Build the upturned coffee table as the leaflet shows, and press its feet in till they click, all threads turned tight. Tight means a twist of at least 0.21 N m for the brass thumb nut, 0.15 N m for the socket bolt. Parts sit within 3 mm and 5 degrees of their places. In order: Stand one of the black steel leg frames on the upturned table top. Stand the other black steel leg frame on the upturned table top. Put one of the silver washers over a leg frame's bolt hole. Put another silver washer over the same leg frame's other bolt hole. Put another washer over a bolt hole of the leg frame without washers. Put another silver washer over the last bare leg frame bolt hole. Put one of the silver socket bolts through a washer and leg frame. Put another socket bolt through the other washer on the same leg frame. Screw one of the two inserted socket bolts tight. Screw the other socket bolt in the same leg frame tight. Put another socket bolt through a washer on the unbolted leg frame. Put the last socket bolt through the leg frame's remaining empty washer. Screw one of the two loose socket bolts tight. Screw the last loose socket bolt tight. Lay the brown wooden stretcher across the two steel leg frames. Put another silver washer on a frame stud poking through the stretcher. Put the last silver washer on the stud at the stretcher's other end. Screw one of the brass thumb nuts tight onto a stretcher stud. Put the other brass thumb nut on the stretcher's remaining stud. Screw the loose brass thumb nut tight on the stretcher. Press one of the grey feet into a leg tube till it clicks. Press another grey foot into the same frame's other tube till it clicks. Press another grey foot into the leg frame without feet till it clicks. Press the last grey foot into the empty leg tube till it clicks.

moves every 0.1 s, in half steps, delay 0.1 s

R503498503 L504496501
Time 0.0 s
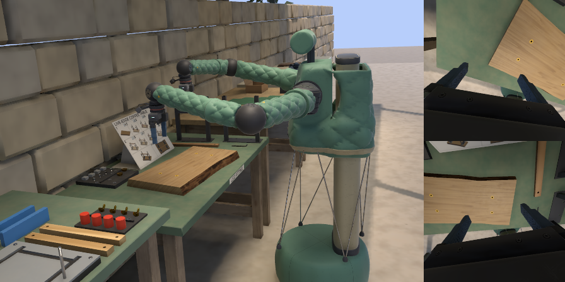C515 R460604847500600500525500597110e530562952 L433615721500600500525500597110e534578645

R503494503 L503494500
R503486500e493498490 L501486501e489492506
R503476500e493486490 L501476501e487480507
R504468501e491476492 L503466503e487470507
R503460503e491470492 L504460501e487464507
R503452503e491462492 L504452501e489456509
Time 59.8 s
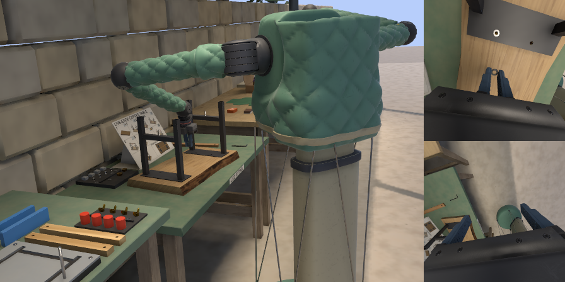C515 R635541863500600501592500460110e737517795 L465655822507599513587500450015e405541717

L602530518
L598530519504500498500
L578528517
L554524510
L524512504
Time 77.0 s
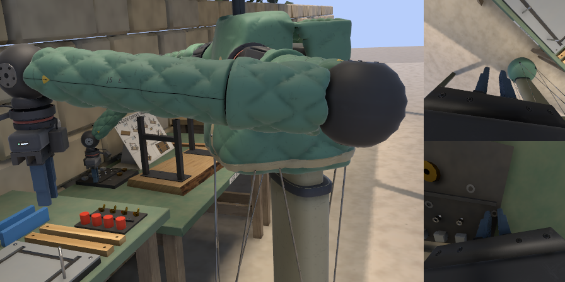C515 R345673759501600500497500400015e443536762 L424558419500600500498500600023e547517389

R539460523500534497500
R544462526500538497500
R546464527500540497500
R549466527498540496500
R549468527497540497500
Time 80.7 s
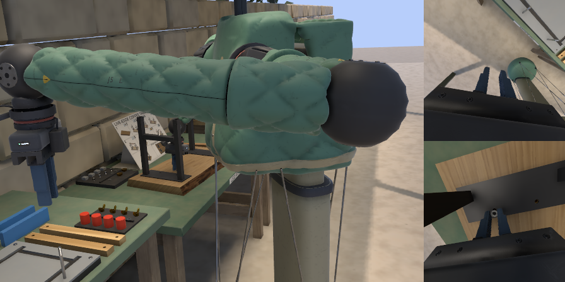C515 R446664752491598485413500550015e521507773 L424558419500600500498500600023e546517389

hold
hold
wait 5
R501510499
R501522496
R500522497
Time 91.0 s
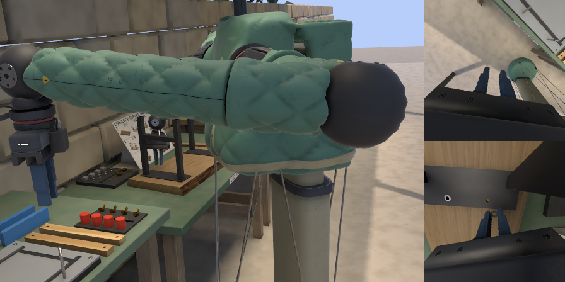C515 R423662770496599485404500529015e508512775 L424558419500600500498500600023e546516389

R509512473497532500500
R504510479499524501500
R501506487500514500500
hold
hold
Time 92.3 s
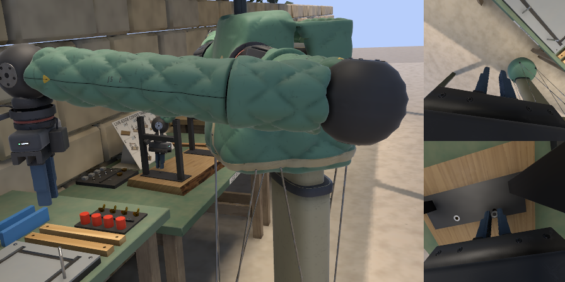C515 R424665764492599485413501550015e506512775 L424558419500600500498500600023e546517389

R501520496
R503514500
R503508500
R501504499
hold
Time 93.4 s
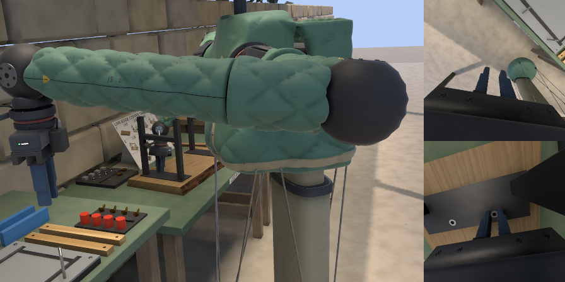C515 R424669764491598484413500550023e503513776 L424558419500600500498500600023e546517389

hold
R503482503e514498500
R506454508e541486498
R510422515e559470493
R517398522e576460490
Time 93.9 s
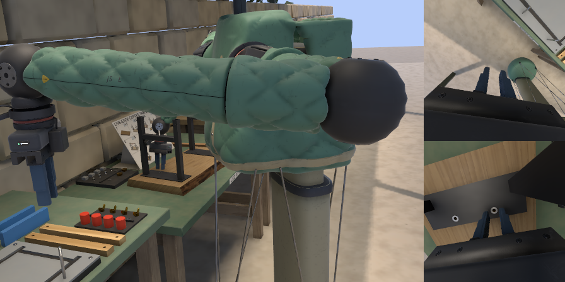C515 R425664765491598484413500550023e507512775 L424558419500600500498500600023e546517389

R519388524e580456486
R518384525e577456483
R515386522501500499500e570464482
R512382522e566462480
R512388520e556462479
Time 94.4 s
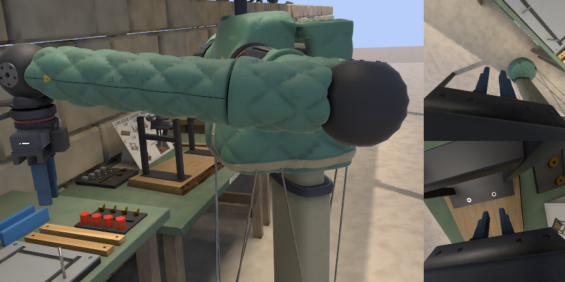C515 R429634772492599485413500550023e528501771 L425558419500600500497500600023e546517389

R512386517e555462478
R507384513501500499500e549464478
R506382508e541462478
R500386497504500498500e531462480
R493388485506500497500e519460483
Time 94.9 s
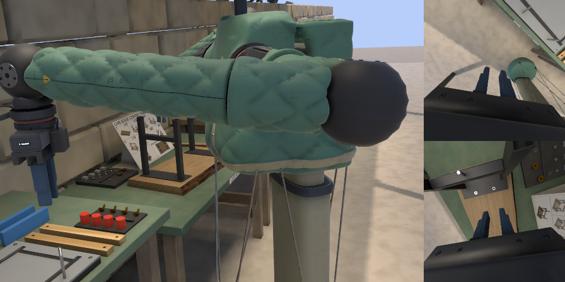C515 R430604775493599487413500550023e543491765 L424558419500600500498500600023e546517389

R485396472508500494500e503458486
R484406468514500491500e488454489
R487424473517500491500e484458490
R495448487513500493500e487470493
R503474497507500496500
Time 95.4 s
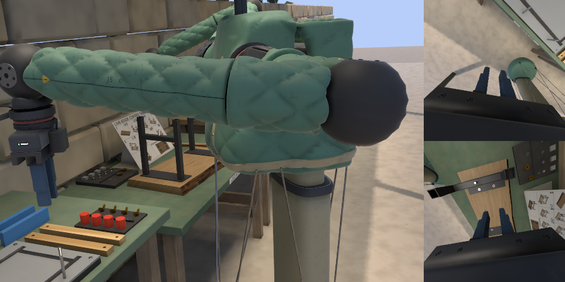C515 R427580769499600499413500550023e544478761 L424559419500600500498500600023e546517389

R503488500
hold
hold
hold
hold
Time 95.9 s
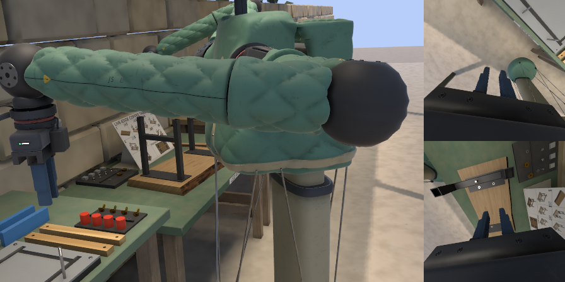C515 R427578769500600500413500550023e544477760 L424558419500600500498500600023e546517389

R503498500
hold
R504500501
hold
R501498501
hold
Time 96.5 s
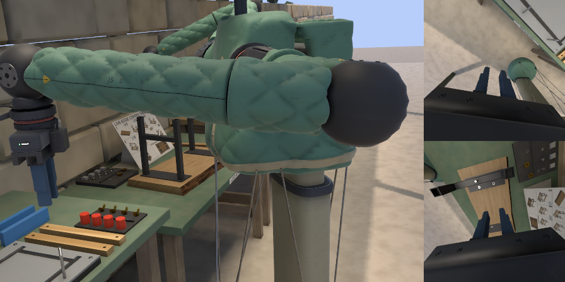C515 R427579769500600500413500550023e544477760 L424558419500600500498500600023e546517389

B501501501
B504508506
B510519513
B513525517
B512522514
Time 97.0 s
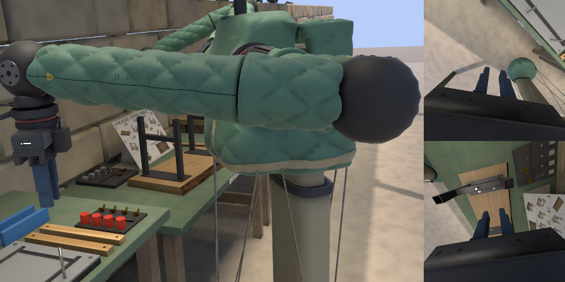C515 R420579759500600500412500547023e536477753 L428558409500600500494500600023e551517382

hold
R506502508
hold
hold
hold
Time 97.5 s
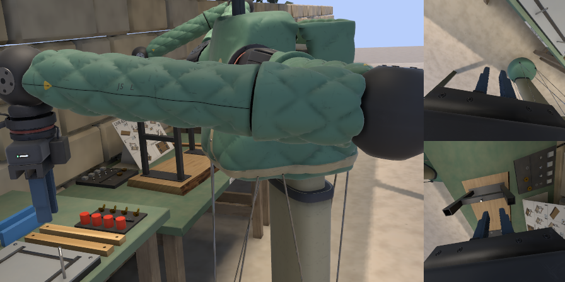C515 R417579754500600500411500546023e534477750 L430558404500600500493500600023e552517379

hold
hold
hold
hold
hold
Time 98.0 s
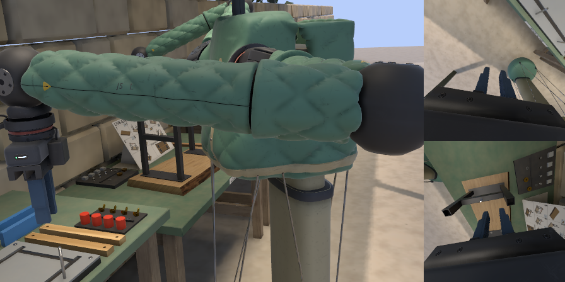C515 R417578753500600500411500546023e534477750 L429559403500600500493500600023e552517379

R502500504
R487502505 L502496504
R469508506497498500500
R445524508496496502500
R427542513494496503500e427544533
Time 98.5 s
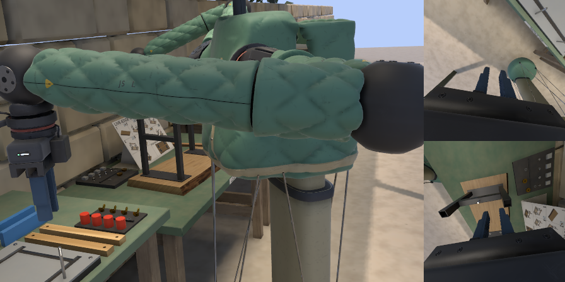C515 R410581755500600498411500545023e527480753 L430558404500600500493500600023e552517379

R421556516494496503500e421552533
R418562519493494504500e416552530
R423564520493494504500e417552526
R427564521494496506500e418552522 L506496500
R430566524494496506500e420552517
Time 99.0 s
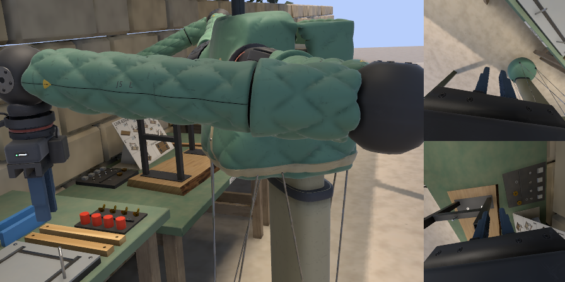C515 R389598760497600492409501541023e507493760 L429558404500600500493500600023e552517379

R430570527493496504500e414554515
R428570528494498503500e413552510
R430570530497500503500e414550506
R431570531497500503500e414556503
R436568530497500503500
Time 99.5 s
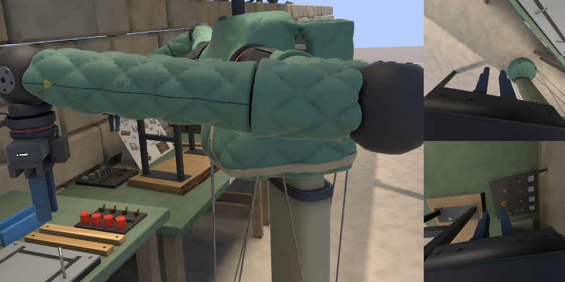C515 R370617768495599486408501539023e485507763 L429558404500600500493500600023e552517379

R436570530497500503500
R437572528497500503500
R441576527497500503500
R445580525
R451586525499500501500
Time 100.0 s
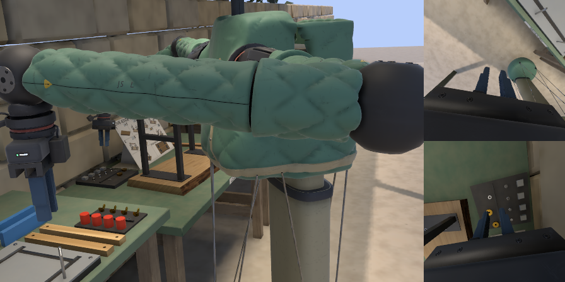C515 R353638775494598483408501539023e463520760 L429558404500600500493500600023e553517379

R458590521
R468594516500500503500
R476596510
R487580507
R494560503
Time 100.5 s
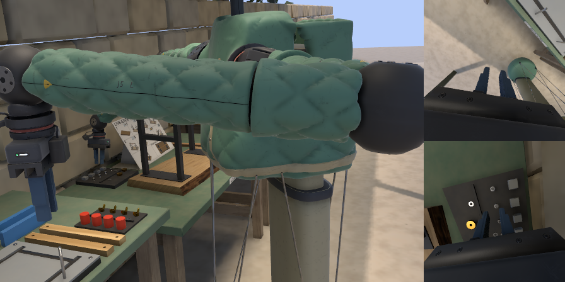C515 R344663779493598482408500538023e444534753 L429558404500600500493500600023e553517379

R501530501
hold
hold
hold
hold
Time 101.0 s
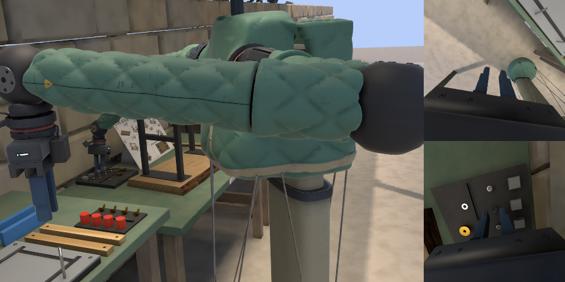C515 R344667779492598482408500539023e442537752 L430558404500600500493500600023e553517379

hold
hold
R503494500
hold
hold
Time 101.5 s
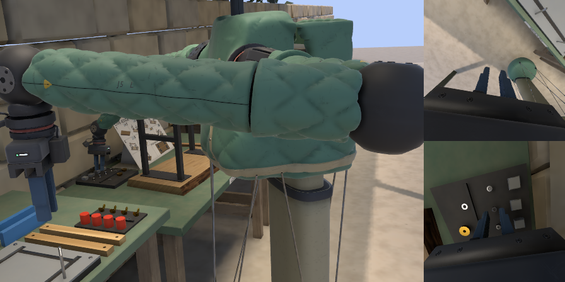C515 R344667779493598482408500539023e442537752 L429558404500600500493500600023e553517379

hold
hold
R501510496
R500524494
R500530494
R500526497
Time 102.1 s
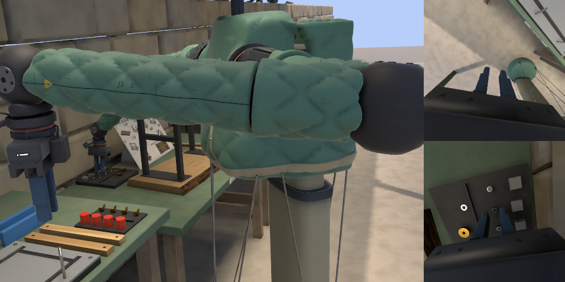C515 R343671779493598482408500539023e440540751 L429558404500600500493500600023e553517379

R503520497
R503512500
hold
hold
hold
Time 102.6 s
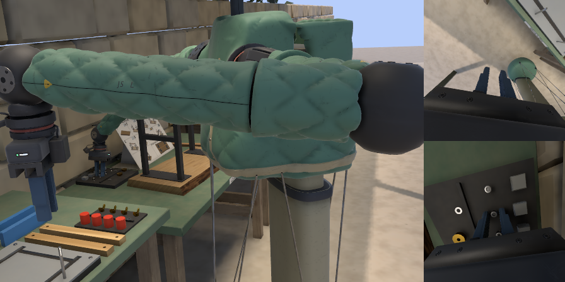C515 R343675779492598482408500539023e438542750 L429558404500600500493500600023e553517379

hold
R501496499500500500478
hold
hold
R504496498
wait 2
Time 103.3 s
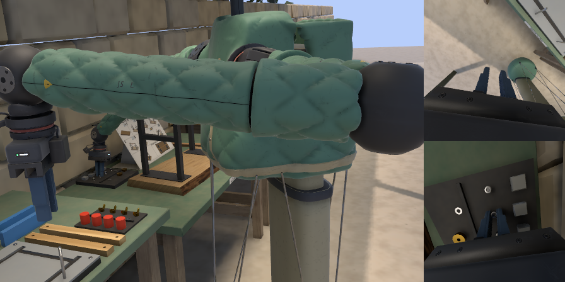C515 R343675779493598482408500539012e438542750 L429558404500600500493500600023e553517379

hold
hold
R501478499
R504462498
R521454498
R545458496
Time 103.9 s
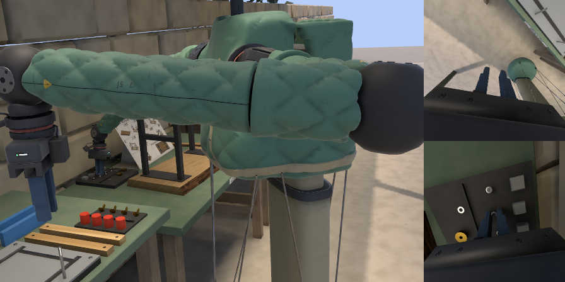C515 R344671779493598482408500539012e442537752 L429558404500600500493500600023e553517379

R572460497499502501500
R593464498497504500500
R608468501499506499500
R608474503499506499500e571448524
R609480508e568456518
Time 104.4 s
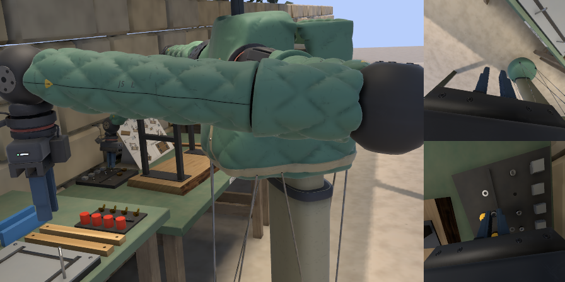C515 R365663778492598482409500542012e461522759 L430558404500600500493500600023e553517379

R606484508499504501500e564458514
R609486508500504500500e561458511
R608488506499506499500
R609490502
R609492493500504500500
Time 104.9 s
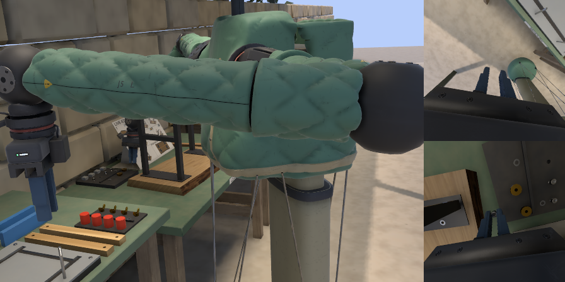C515 R393660781491598482411500546012e478509762 L429558404500600500493500600023e553517379

R606494479500504500500
R601496464500504500500e548462499
R588500446500504500500e538468498
R574504435500504500500e521468495
R551512438e498480496
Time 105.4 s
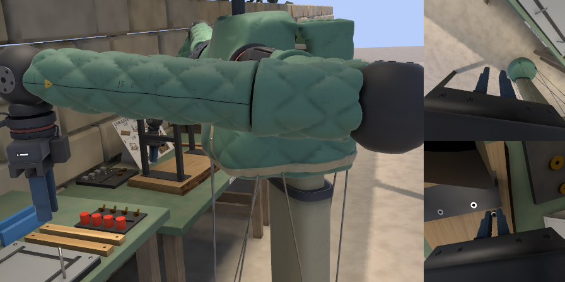C515 R419660772490598483413500549012e490499762 L430558404500600500493500600023e553517379

R527516454e487496499
R511510474e489502500
Re494502500
hold
R503496500500500500500
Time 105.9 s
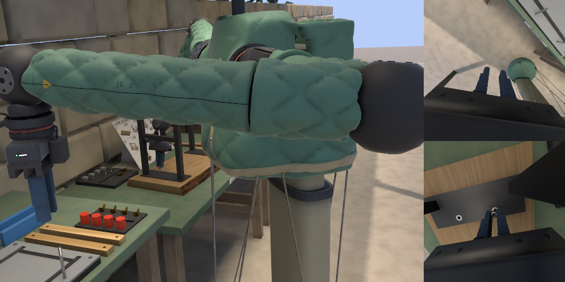C515 R424663764490598483413500549012e488498762 L429558404500600500493500600023e552517379

hold
hold
hold
hold
hold
R500506500
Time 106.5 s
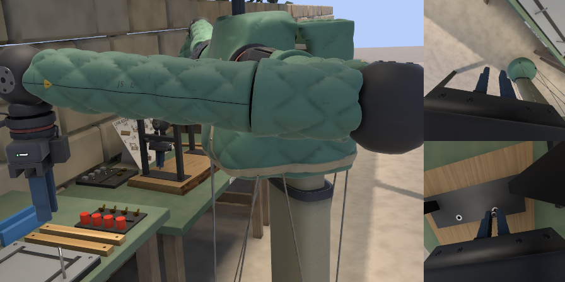C515 R424663764491598483413500549012e488498762 L429558404500600500493500600023e552517379

R499514501
R500514500
R503510503
R504506501
R504502498
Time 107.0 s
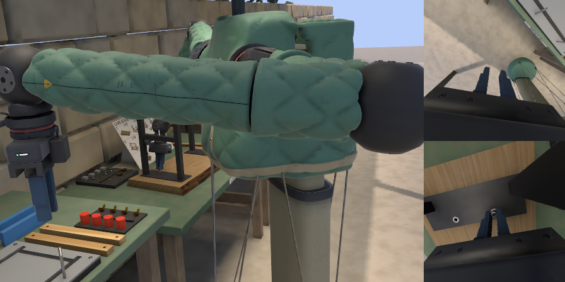C515 R424666765490598483413500549012e486501762 L429558404500600500493500600023e552517379

R503500497
R501502499
R501504499
R501504499
R501502499
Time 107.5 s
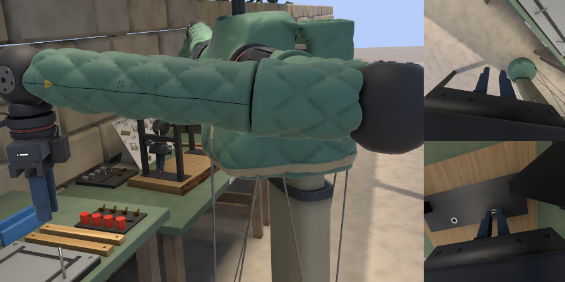C515 R424667764490598483413500549012e485501762 L429558404500600500493500600023e552517379

R501502499
hold
hold
R500500500500500500510
hold
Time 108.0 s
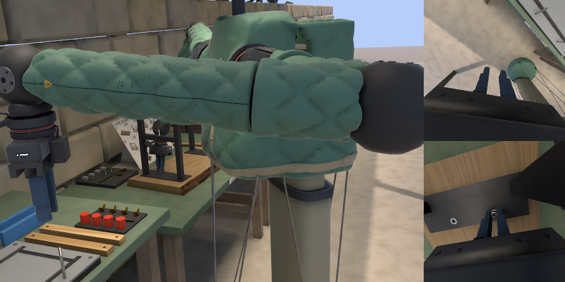C515 R424668764491598483413500549012e485502762 L429558404500600500493500600023e552517379

hold
hold
R503486503
R503468506500498500500
R495450520500490500500e527478498
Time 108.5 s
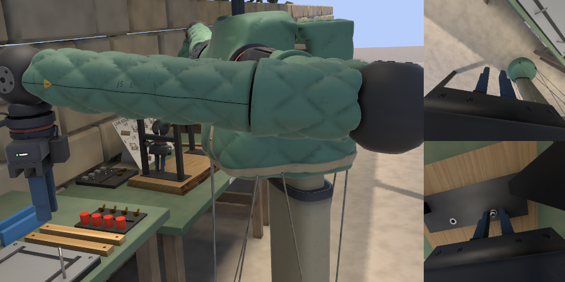C515 R424667765491598483413500549022e485502762 L429558404500600500493500600023e552517379

R480438539500478500500e531486499
R463434553501470501500e524498501
R446436556501464501500e510504501
R432446548500462500500e492518503
R416454539500462500500
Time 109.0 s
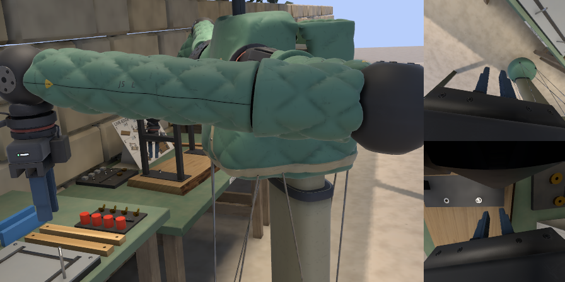C515 R412651777496598481403500524022e491500762 L430558404500600500493500600023e552517379

R403466526500466500500
R397480512500470500500
R391490501500472500500
R392500494501476501500e425558497
R392508494501478501500e423562493
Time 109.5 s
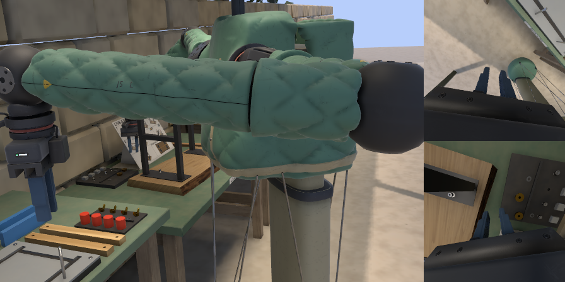C515 R387646781501598480400501498022e479508762 L429558404500600500493500600023e552517379

R394516495501478501500
R397524501500476500500
R398532511500476500500
R409540526501476501500
R420550540501474501500
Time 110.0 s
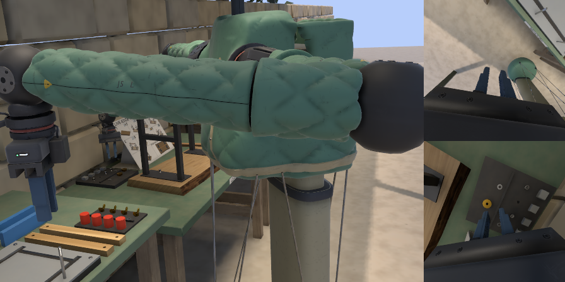C515 R357655783506598481403501475022e451528756 L429558404500600500493500600023e553517379

R442556544501476501500
R468554536501484501500
R486540523501490501500
R500518508
R504500501
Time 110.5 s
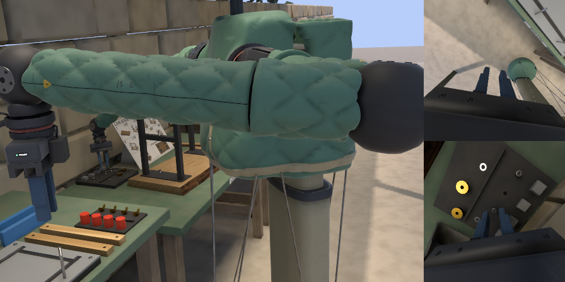C515 R348667790508598481408500461022e436543748 L429558404500600500493500600023e553517379

hold
hold
R501512501
R503528503
R503532500
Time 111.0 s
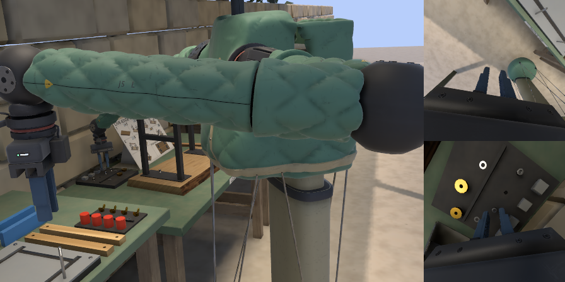C515 R348670790508598482408500462022e434545747 L429558404500600500493500600023e553517379

R503526500
R504518498
R504510498
R503500500
hold
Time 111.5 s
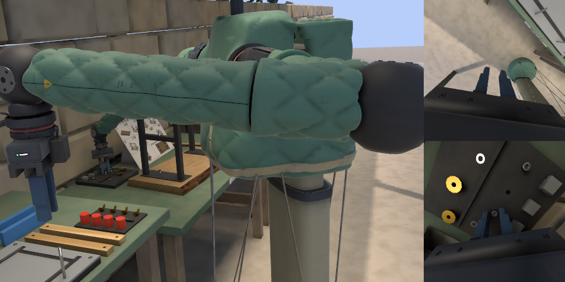C515 R348675791508598482408500462022e432549745 L429558404500600500493500600023e553517379

R501496499
hold
R501496499501500501478
hold
R503494500500500500500
hold
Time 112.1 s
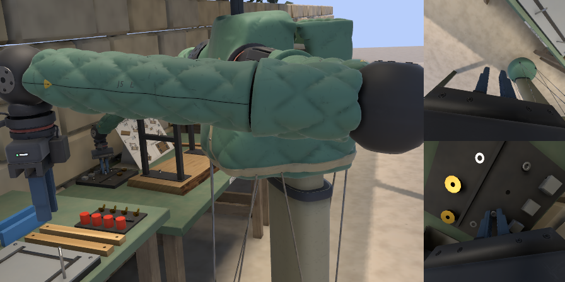C515 R348675791508598482408500462012e432549745 L429558404500600500493500600023e553517379

hold
R503496497
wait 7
R503472497
R504450496
R514428491
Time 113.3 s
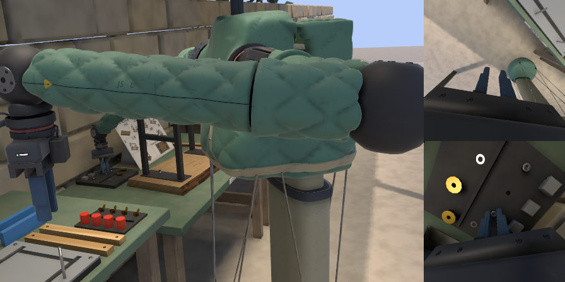C515 R348672790508598482408500462012e435545747 L429558404500600500493500600023e553517379

R526418478500502500500
R549422464501504501500
R567436450501508501500
R588456449500514500500
R601472455499518499500e587440528
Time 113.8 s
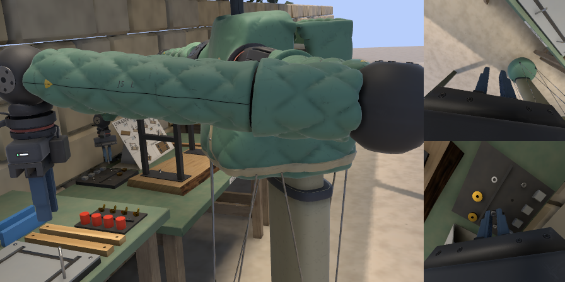C515 R359655782506598484406500466012e455525758 L430558404500600500493500600023e553517379

R610484469499524499500
R613490483497528500500
R616494498497534500500
R616496506500536500500e568450507
R616500509500538500500e565454504
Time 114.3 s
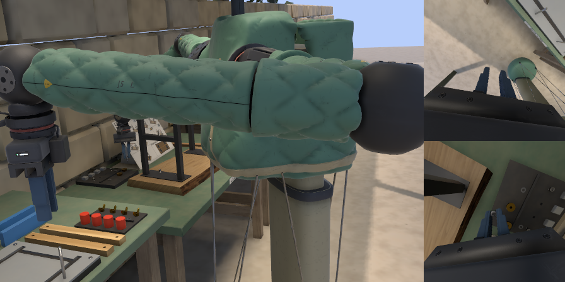C515 R388652777502598482400500490012e477509762 L429558404500600500493500600023e553517379

R615500507499538499500e562458502
R616502500499538499500e558462500
R613506492497536500500
R607508478499534501500
R604510461500532500500
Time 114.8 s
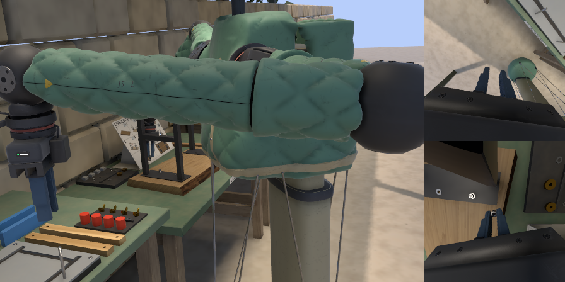C515 R418654778495598482403500525012e493498762 L430558404500600500493500600023e553517379

R594512443499528499500
R589514430499524499500e518468493
R578516419499520501500
R565518418499516501500
R548522430500510500500
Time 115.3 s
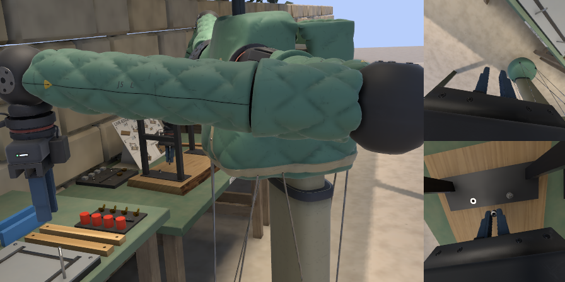C515 R441658760491598483411500546012e496489760 L429558404500600500493500600023e552517379

R529522450499506499500
R515514473
R505502491500500500500
hold
hold
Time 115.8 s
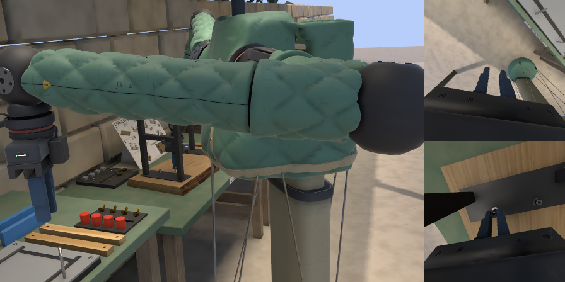C515 R446662751491598483413500550012e491489760 L429558404500600500493500600023e552517379

hold
hold
R501498501
R500500503
hold
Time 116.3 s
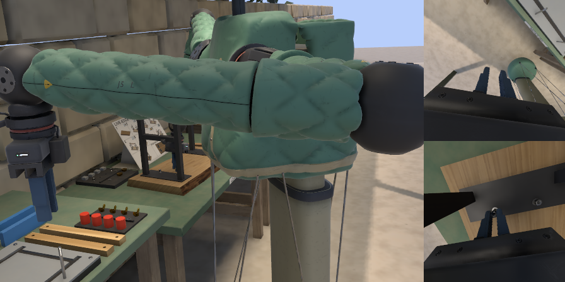C515 R446662752490598483413500549012e491489760 L429558404500600500493500600023e552517379

hold
hold
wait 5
R504506501
R506516503e496518504
R504516501e499518504
